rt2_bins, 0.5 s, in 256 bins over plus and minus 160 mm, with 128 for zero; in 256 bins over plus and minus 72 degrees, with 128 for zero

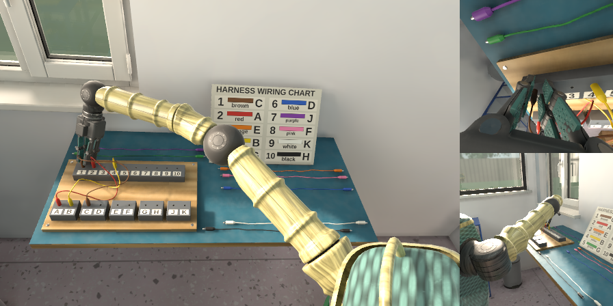R 1025 -180 72, -8 41 -91, -99 -16 1, 18. Base. Camera 204 245 931, 37 -62 -69, -81 -58 10

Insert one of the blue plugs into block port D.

0 127 123 151 128 128 125 214 128 128 128
